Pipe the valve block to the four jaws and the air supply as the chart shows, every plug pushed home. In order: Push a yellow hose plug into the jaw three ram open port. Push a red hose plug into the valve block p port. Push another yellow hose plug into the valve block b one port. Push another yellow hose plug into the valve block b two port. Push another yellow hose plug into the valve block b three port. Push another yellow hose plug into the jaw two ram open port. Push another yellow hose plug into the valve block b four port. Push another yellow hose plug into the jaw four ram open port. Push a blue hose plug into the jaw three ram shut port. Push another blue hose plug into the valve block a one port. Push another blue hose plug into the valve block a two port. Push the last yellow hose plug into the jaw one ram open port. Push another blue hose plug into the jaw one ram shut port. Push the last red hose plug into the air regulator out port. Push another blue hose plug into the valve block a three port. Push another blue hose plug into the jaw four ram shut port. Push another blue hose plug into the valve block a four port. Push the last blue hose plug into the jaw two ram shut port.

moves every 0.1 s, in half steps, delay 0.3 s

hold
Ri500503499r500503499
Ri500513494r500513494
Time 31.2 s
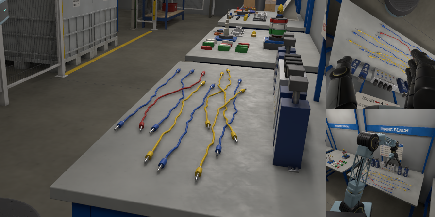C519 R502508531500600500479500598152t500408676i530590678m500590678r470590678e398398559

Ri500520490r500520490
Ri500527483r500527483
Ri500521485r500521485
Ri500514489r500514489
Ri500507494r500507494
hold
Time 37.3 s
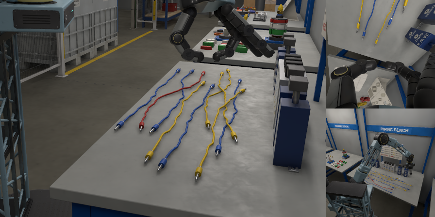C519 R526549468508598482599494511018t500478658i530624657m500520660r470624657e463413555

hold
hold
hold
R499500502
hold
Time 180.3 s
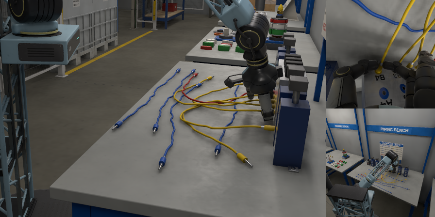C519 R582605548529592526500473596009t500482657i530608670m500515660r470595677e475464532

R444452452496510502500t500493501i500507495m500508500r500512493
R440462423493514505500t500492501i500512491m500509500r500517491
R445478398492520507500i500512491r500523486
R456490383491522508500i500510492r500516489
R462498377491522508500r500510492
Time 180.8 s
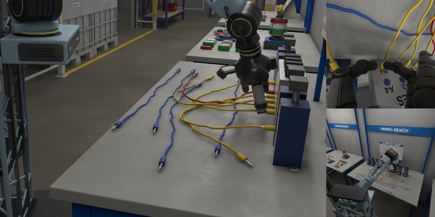C519 R572595540530593522506476597018t500478657i530611668m500520660r470601673e465453532

R466500373488522509500i500504496r500505496e501498503
R467504376490522510500r500505496e508504502
R471504378490522510500i500502498r500505496
R470508379490522510500
R473524397492518507500
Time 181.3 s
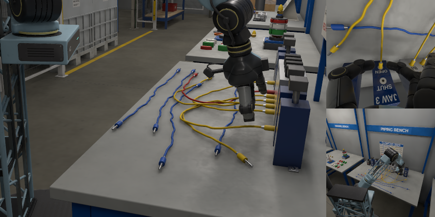C519 R561594507526596508526485595027t500473657i530623658m500524660r470621660e461451531

R480542426493514505500
R488548456495508504500
R496540482
R499524497
hold
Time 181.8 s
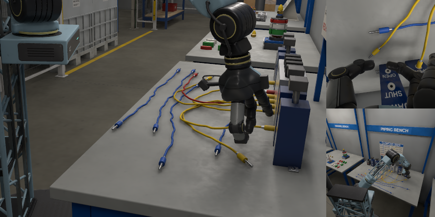C519 R554600481520598498542493590028t500473658i530625657m500524660r470624657e465459526

hold
hold
R497512510498502499500
R493526517
R495530513498502499500
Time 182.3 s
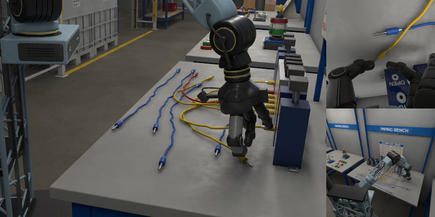C519 R554604480520598498543494590028t500473658i530625657m500524660r470624657e466460525

R498526503
R500522500
R500516500
R500510500
R499506502
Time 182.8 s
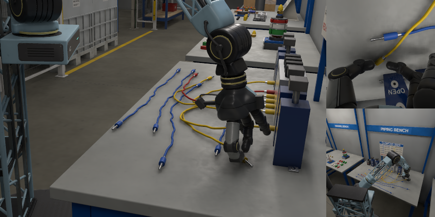C519 R553611482520598496544494590028t500473658i530625657m500524660r470624657e468462526

R499504502
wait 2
Rt500503500m500497500
Rt500505500m500495500
hold
Rt500503501m500495500
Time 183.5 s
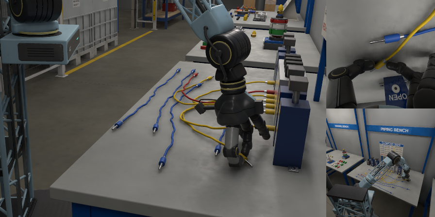C519 R553612482520598496544495590027t500474657i530625657m500524660r470624657e468463525

Rt500503501m500495500
R500502500m500500501
Rt500500499i500499501m500498499r500499500
Rt500502498i500494505m500492496r500496504
Rt500505496i500493506m500486492r500493506
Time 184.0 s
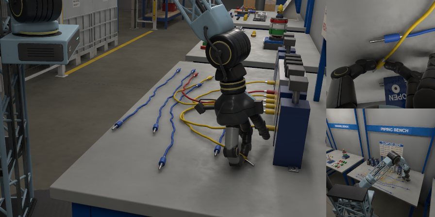C519 R553612482520598496544495590016t500478658i530625657m500518660r470624657e468463525

Rt500506497i500492506r500492506
R500494500t500509497i500492506m500489496r500492506
R500484500i500492506r500492506
R500472500t500510496i500492505r500492505
R500460500t500510496i500492505m500489496r500492505
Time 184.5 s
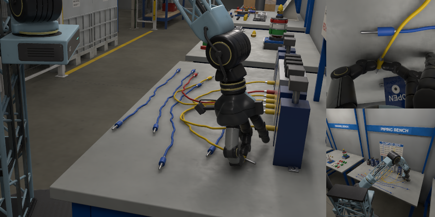C519 R553612482520598496544494590008t500480656i530617663m500512657r470615665e468463525

R500458500t500508496i500492505m500490496r500492505
R500464500t500505498i500492505m500494498r500492505
R500478500502500501500t500504498i500492505m500495498r500492505
Ri500491504r500494503
Ri500493503r500497501
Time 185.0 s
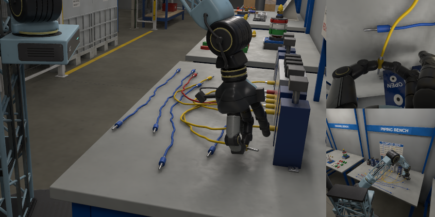C519 R553604482520598496544494590007t500482657i530604671m500513659r470603672e465458527

Ri500495502
Rr500498501
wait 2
R498482503501496498500
R493466508504490498500
R490464513512478495500m500494497r500499500
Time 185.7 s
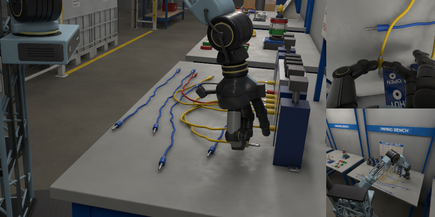C519 R553602482520598497544494590007t500482657i530595676m500513660r470596676e465458527

R488480516517466494500
R491496520523458492500t500505497m500492496
R498510524525456493500t500506497m500491495
R517528514519466495500t500507496m500489494
R536542505511482497500t500508496m500488494
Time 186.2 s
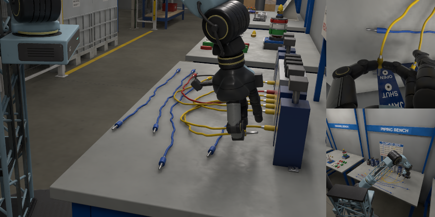C519 R551596486523597512522483596007t500482657i530595676m500513660r470594676e454458518

R539540499505492498500t500507496m500489494
R530526496t500506497m500491496
R515512494t500503498i500499501m500495497r500499500
R507504499t500504498m500494497
hold
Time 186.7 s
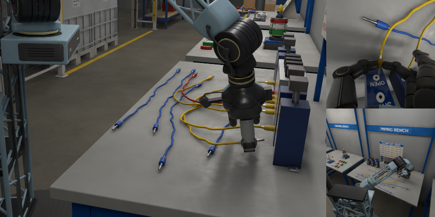C519 R558604488522594525505473596007t500482657i530595676m500513660r470595676e457472509

Rr500501500
Ri500501499
hold
Rt500503498m500495497
hold
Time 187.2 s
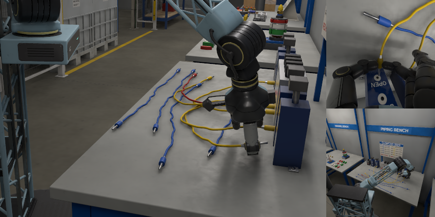C519 R559605488522594525505473596007t500482657i530594676m500513660r470595676e457473508

hold
Rt500504498m500493497
Rm500494497
hold
R505500498501502503500t500503498
R513502498502504508500
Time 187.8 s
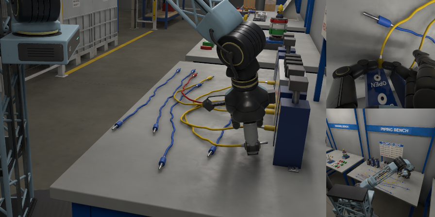C519 R559605488522594525505473596007t500482657i530595676m500513660r470595676e457473508

R517502498501502510500
R515502497
R511500497
R509500496
R511496501
